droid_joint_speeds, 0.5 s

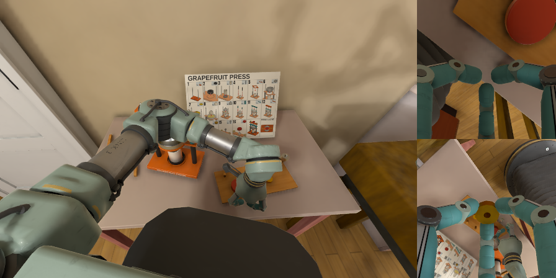R joints 127 73 -95 121 -118 140 48, 336 -369 336, 1 0 -100, -65 76 0, 22, tips 0 -19 146, 17 10 146, -16 10 146. L joints 79 4 -98 110 -136 104 76, 348 -61 49, 0 1 -100, 100 2 0, 13, tips 0 15 133, 13 -7 133, -12 -7 133. Torso joints 326. Base. Camera 103 13 600, 67 14 -73, 20 -98 0

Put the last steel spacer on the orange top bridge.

[0.00, 0.00, 0.00, 0.00, 0.00, 0.00, 0.00, 0.95, 0.000, 0.000, 0.000, 0.000, 0.000, 0.000, -0.002, -0.001, 0.001, -0.01, -0.02, -0.02, -0.01, -0.02, -0.01, 0.01, 0.91, 0.000, 0.000, 0.000, 0.000, 0.000, 0.000, 0.000, 0.000, 0.000, 0.000, 0.000, 0.000, 0.000]
